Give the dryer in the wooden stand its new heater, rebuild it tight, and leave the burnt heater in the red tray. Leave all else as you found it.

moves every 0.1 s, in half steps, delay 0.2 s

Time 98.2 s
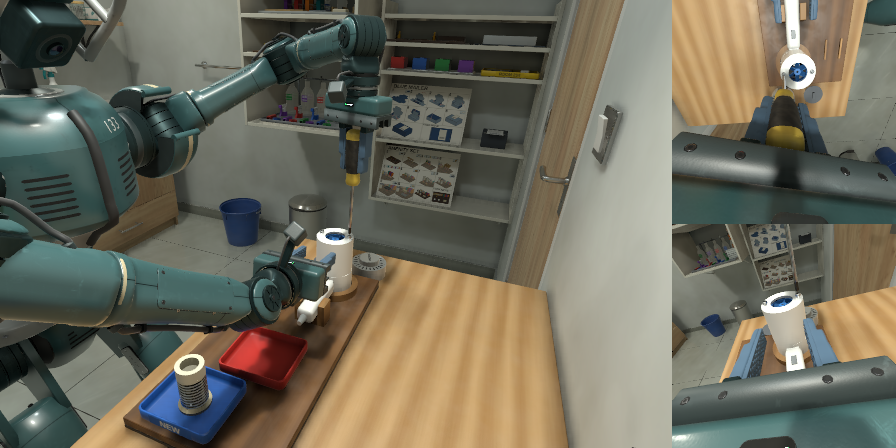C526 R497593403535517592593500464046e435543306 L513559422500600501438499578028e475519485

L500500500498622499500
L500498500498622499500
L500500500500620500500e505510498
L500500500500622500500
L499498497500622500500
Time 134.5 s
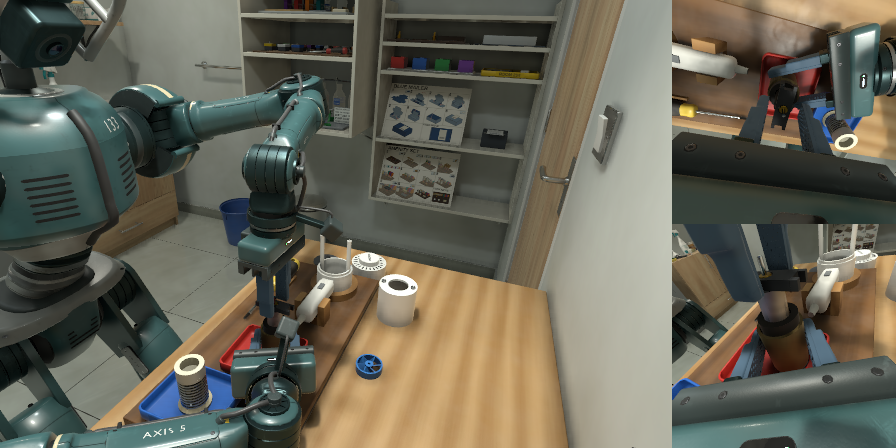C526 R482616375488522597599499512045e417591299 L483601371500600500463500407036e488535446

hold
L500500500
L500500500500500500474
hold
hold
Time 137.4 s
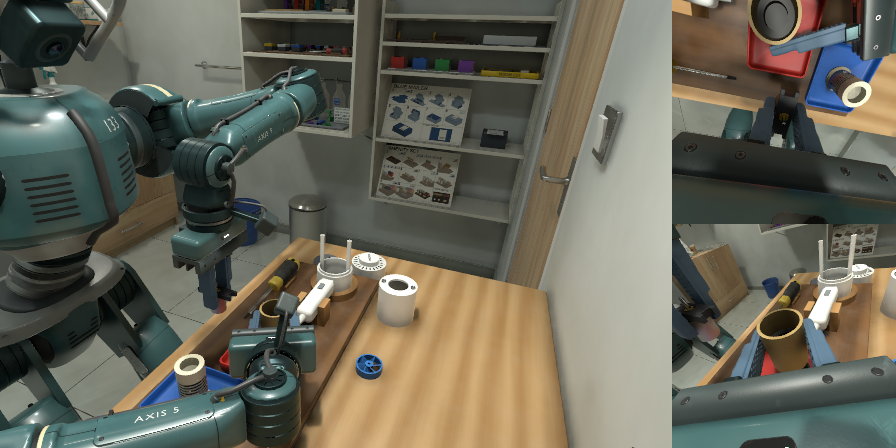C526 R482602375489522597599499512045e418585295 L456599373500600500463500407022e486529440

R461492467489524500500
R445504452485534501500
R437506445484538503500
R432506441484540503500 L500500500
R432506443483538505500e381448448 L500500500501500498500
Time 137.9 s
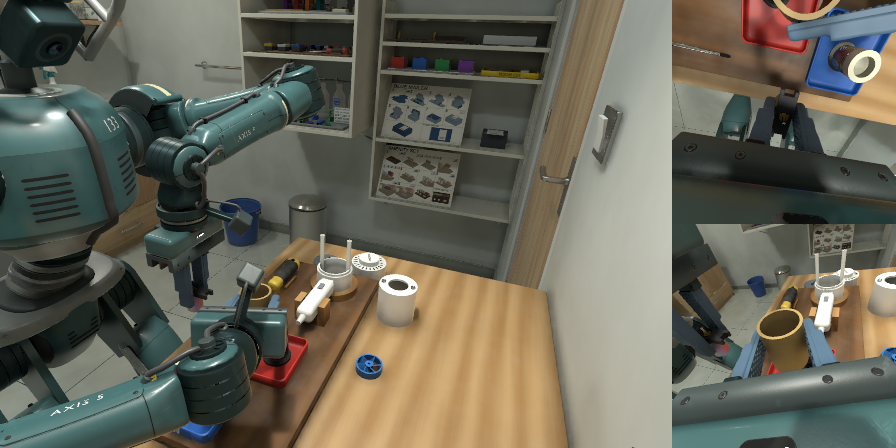C526 R473596367508531595600500492045e398579280 L452599373500600500463499407022e486529439

R446504455486530503500e406450465
R465504468490520503500
R481504482495510502500
hold
hold
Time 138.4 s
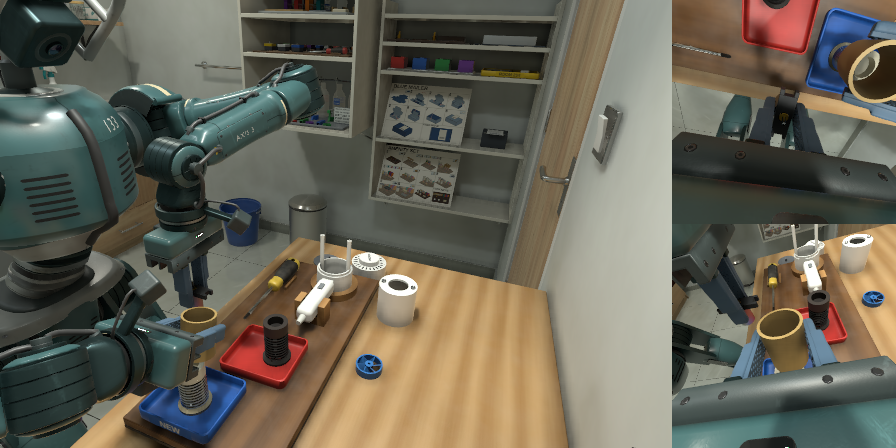C526 R460597355532542585593500464045e375569271 L452599373500600500463500407022e486529439

hold
R500500500502500501500
R499500497503500499500
R499504497
R501508498
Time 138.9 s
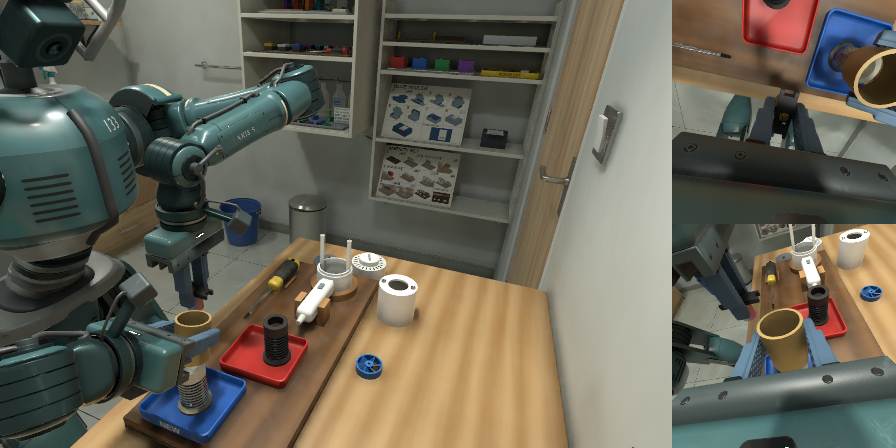C526 R459597354533541585593500464045e375570271 L452599373500600500463500407022e486529439

R498506495
R495504490502500501500
R495504490512500496500
R497506490524500492500
R499510491528502489500
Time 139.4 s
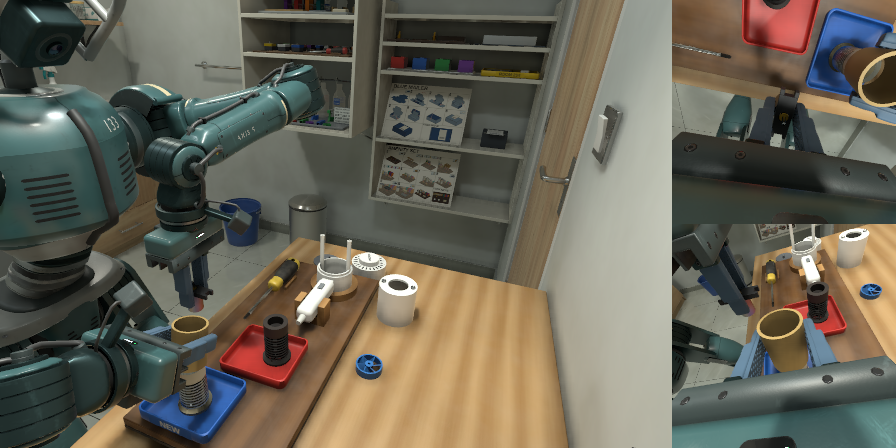C526 R458599353533538586593500464045e373571271 L452599373500600500463500407022e486529439

R498512493523502489500
R499508497513500494500
hold
hold
R499516502
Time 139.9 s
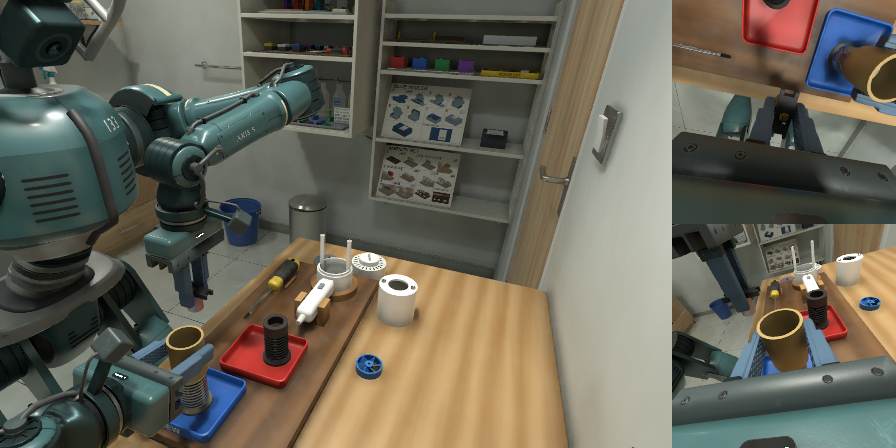C526 R458601351535521591593500464045e369577273 L452599373500600500463500407022e486529439

R499536502 L500500496
R500552500 L505500481
R500560500 L510500461
R500550500 L515500435
R500532500 L518500415
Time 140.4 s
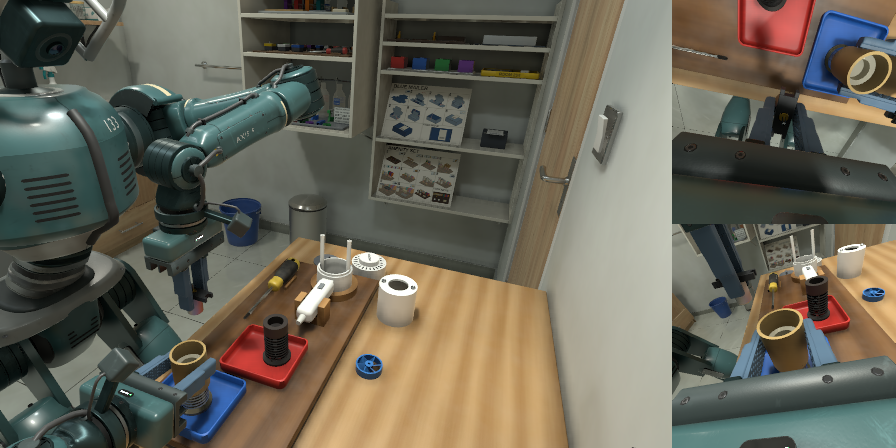C526 R458611351535521591593500464045e370581275 L453599369500600500463500407022e485530436

R501514498 L520500410e479510430
L520502416e477510436
L513508441e482512455
L507514470e492514476
L503512491e498506493
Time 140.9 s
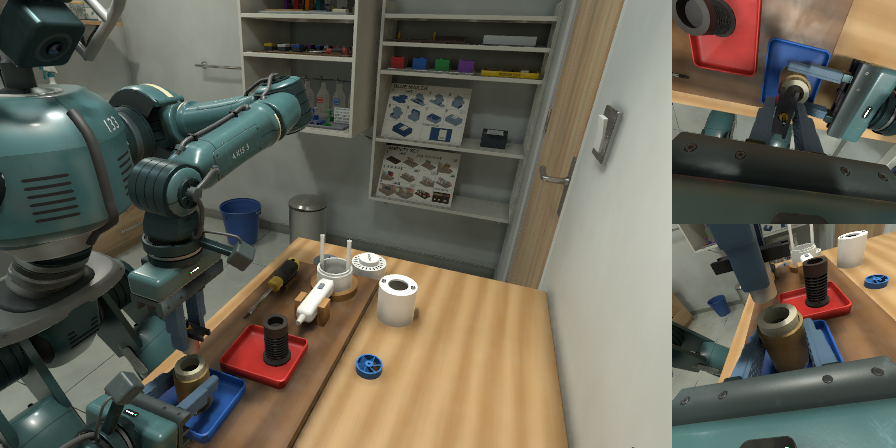C526 R458615351535522591593500464045e370583276 L457600349500600501463501407022e480533419

hold
hold
hold
R500502500 L498500499
R500504500 L497500501501500498500
L497506501
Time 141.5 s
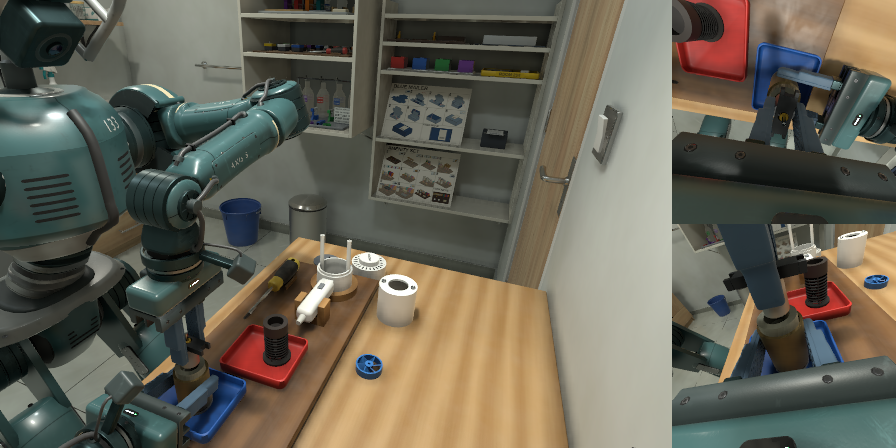C526 R458615351535522591593500464045e370583276 L458601347500600500463500407022e480534418

L497512501
L500518500
L500520500
L500522500
R500502500 L500526500
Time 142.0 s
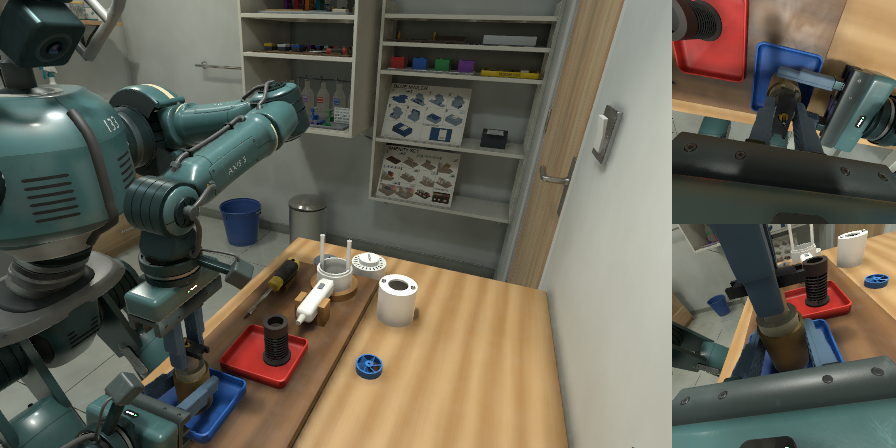C526 R458616351535522591593500464045e370583276 L457604348501600500463501407022e480535418

L500530500
L500530500
L500524500
hold
L500518500
L500512500
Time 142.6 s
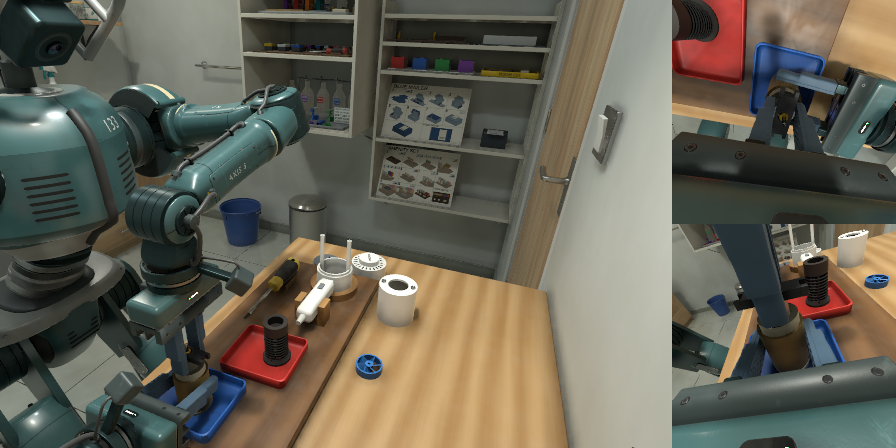C526 R458616351535522591593500464045e370583276 L457606348501600500463501407022e480536417

L500506500
L500500500
hold
L500498500
hold
hold
L500500500500500500513
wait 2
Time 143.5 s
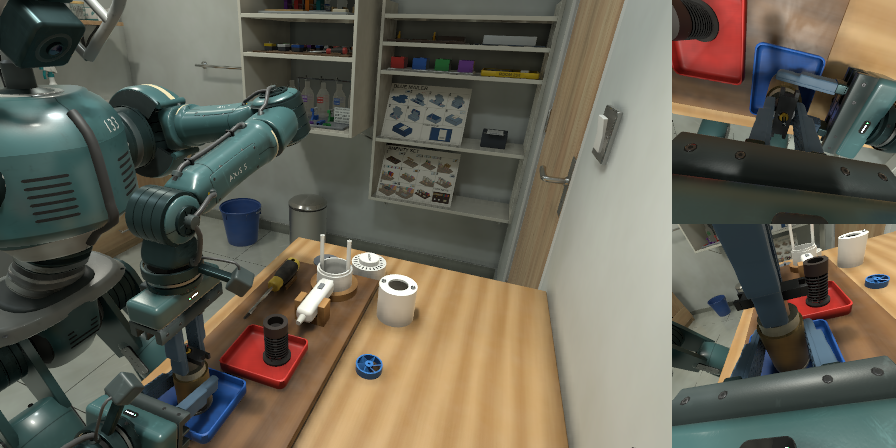C526 R458616351535522591593500464045e370583276 L457606348501600500463501407033e480536418

L500500500
L500490500
L500474500499500502500e497480503
L502454501
L504440501
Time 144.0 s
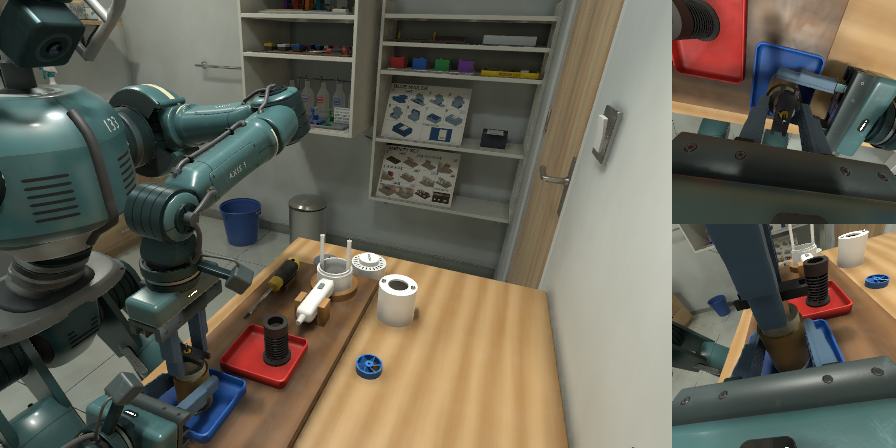C526 R458616351535522591593500464045e370583276 L457603348501600500463500407035e480535418

L519446507500500500503
L545470517
L575490528500500500505
L599500537
L615500542500500500505e522506557
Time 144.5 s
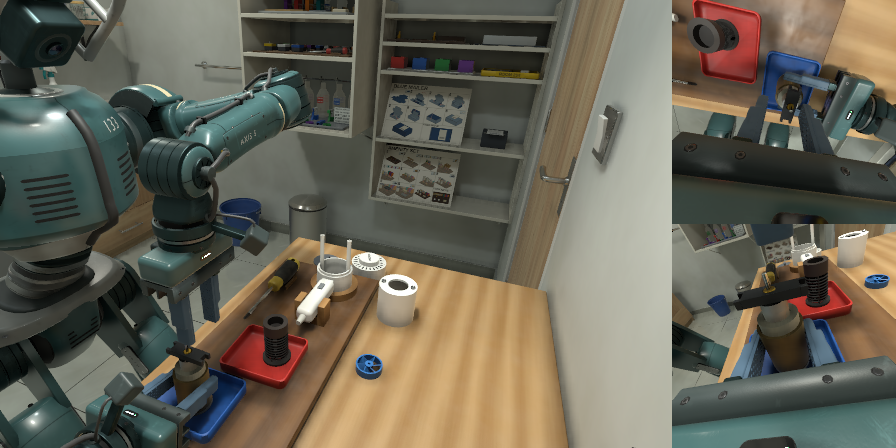C526 R458616351535522591593500464045e370583276 L466593351501600500463500407043e482531425

L618500543e518506556
L618500543500500500505e515512546
L618502543e511514538
L620502544500500500504e510516531
L616506543e508518520
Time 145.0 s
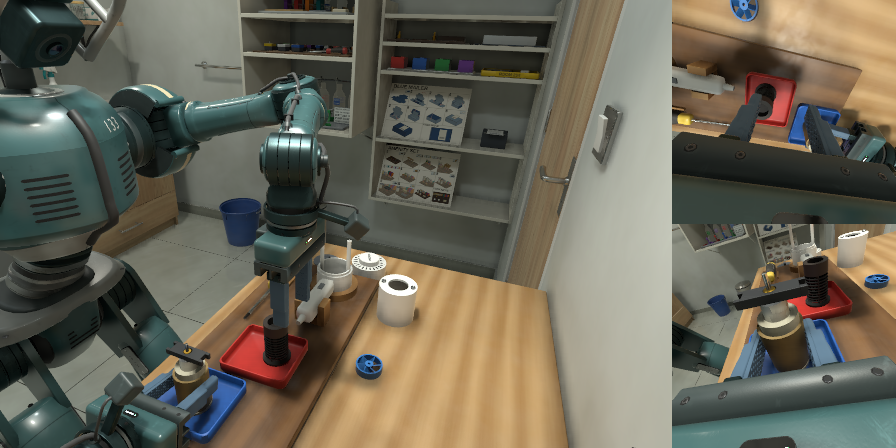C526 R458616351535522591593500464045e370583276 L498593363500600500463500407053e487534438

L603526538e505520510
L581556530e506532502
L549582516499500497500
L521604508
L504600501501500498503
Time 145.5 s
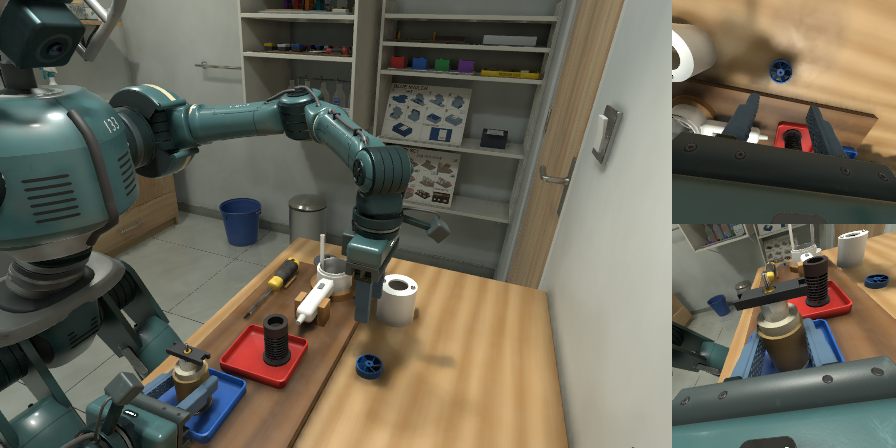C526 R458616351535522591593500464045e370583276 L521603373499600500463500407057e489542440

L499570497
L499540497
hold
L500504500
hold
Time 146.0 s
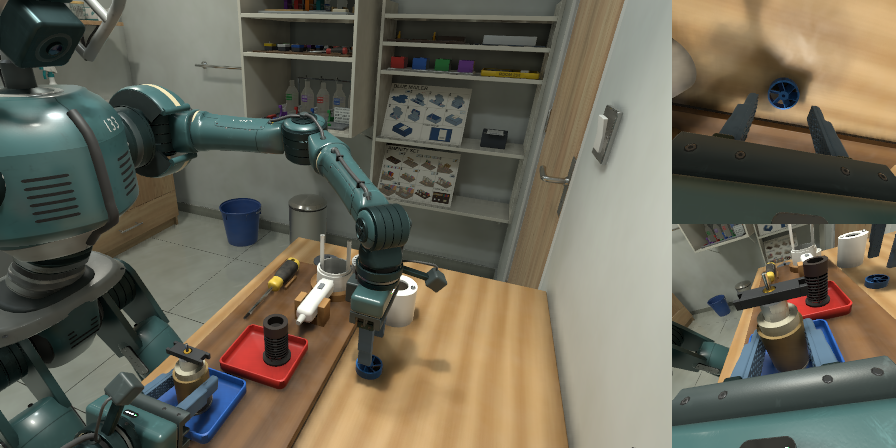C526 R458616351535522591593500464045e370583276 L522620373500600500463500407060e489551439

hold
L500512500500500500497
L499526502
L499538502e499512497
L500540500
L500538500
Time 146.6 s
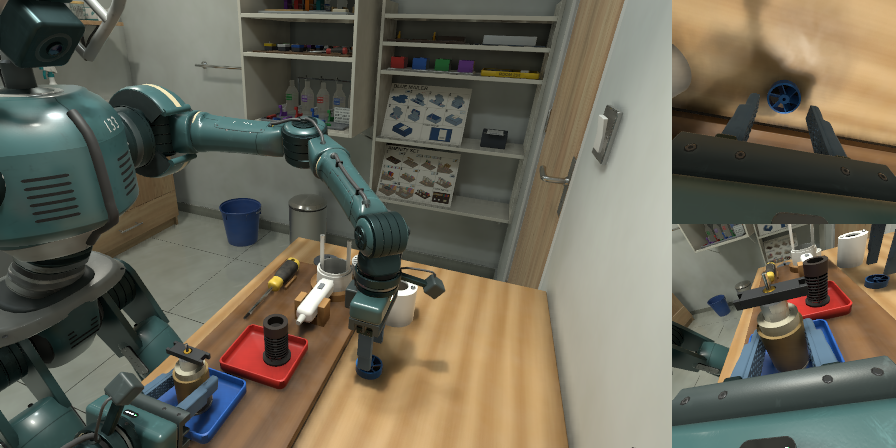C526 R458616351535522591593500464045e370583276 L522625373500600500463500407057e489553439

L500530500
L500518500
L501506498
hold
L500500500500500500474
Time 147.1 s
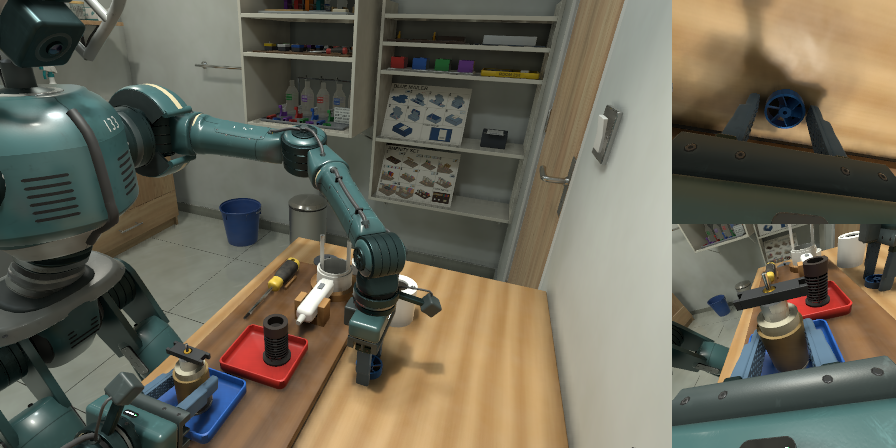C526 R458616351535522591593500464045e370583276 L522631373500600500463500407057e489556438

L500500500
hold
hold
hold
hold
hold
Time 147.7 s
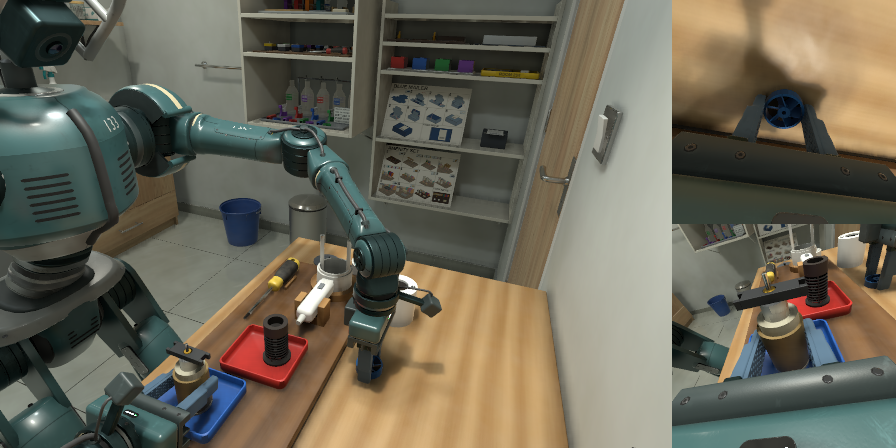C526 R458616351535522591593500464045e370583276 L521631373500600500463500407044e489556438

hold
L500484500
L500462500
L502428501
L498402499e500444511
Re503496497 L492384497e498436510
L481386493e496440505
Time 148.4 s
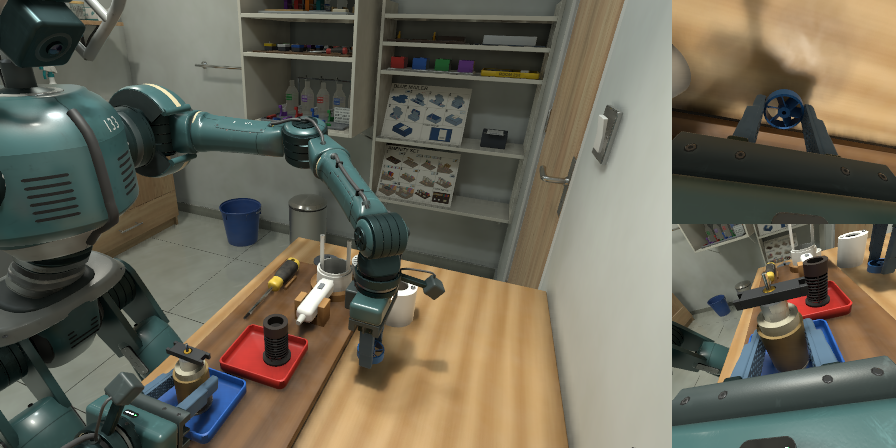C526 R458616351535522591593500464045e370584276 L521614373501600500463500407044e489548440

L455406483e494448504
L425436472e493458495
L401466463
L390488457
L384498455
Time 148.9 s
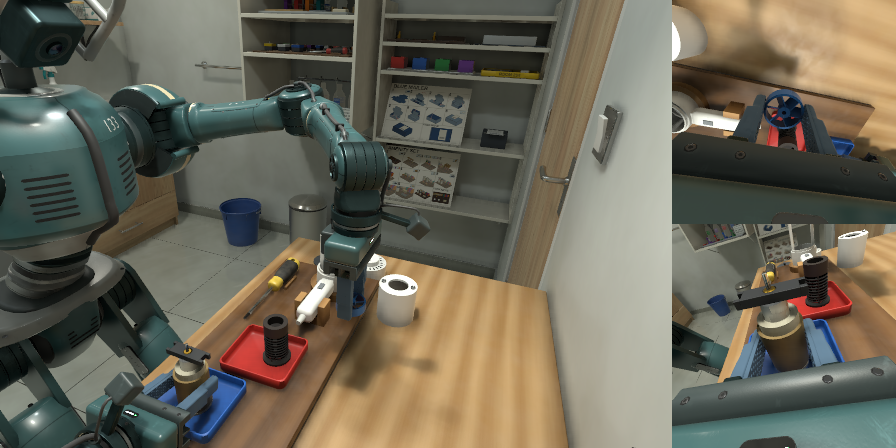C526 R458616351535522591593500464045e371583275 L503595366501600500463500407044e488536440

L384502455e489488462
L384502455e485486454
L386502456501500503500e481488446
L390500457e480492446
L399500461e477492447
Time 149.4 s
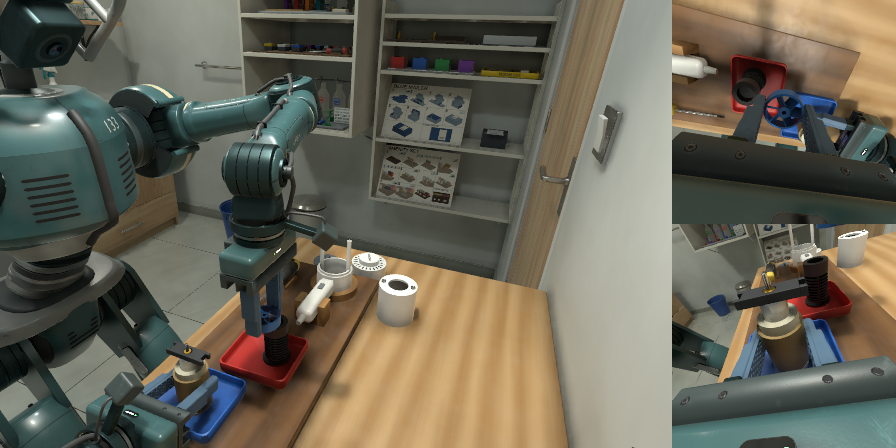C526 R458616351535522591593500464045e371583275 L476595355501600500463500407044e484532429

L421500471e480494456
L451500482e486496474
L477500492
hold
hold
